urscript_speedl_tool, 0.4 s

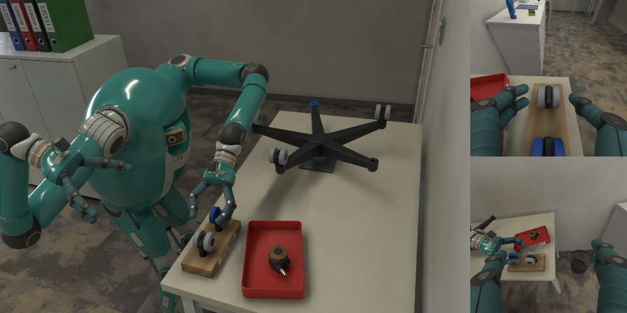R -314 485 681, 84 50 -21, -32 13 -94, 126, tips 0 -75 146, 12 74 147, -12 74 147. L -133 672 793, -33 58 -74, -91 0 40, 62, tips 0 40 145, 12 -39 146, -12 -39 146. Base. Camera 796, -5 53 85, 100 9 0

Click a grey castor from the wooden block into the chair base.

speedl(in_tool([0.000, 0.000, 0.000, 0.00, 0.00, 0.00]), a=5) # right
rq_move(0) # right
set_thumb([0.000, 0.000, 0.000]) # right
set_index([0.000, 0.000, 0.000]) # right
set_middle([0.000, 0.000, 0.000]) # right
speedl(in_tool([-0.012, 0.004, 0.023, 0.00, 0.00, 0.00]), a=5) # left
rq_move(129) # left
set_thumb([0.000, 0.000, 0.000]) # left
set_index([0.000, 0.000, 0.000]) # left
set_middle([0.000, 0.000, 0.000]) # left
set_base([0.000, 0.000, 0.000])
